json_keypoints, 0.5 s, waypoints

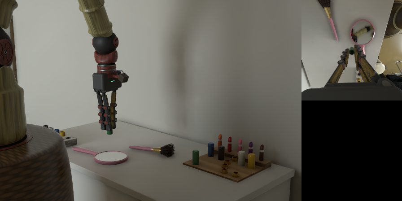R 542 239 101, 1 -2 -100, -99 -12 -1, 18. Base. Camera -308 -874 477, 67 71 -21, 73 -69 -1
{"arm": {"points": [540.8, 240.7, 221.3, 560.9, 240.8, 101.5, 523.3, 236.4, 101.1]}, "base": [0.0, 0.0, 0.000]}

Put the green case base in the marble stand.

{"arm": {"points": [493.3, 382.5, 213.7, 508.0, 384.6, 93.9, 480.3, 380.2, 93.6]}, "base": [-0.1, 0.1, 0.000]}
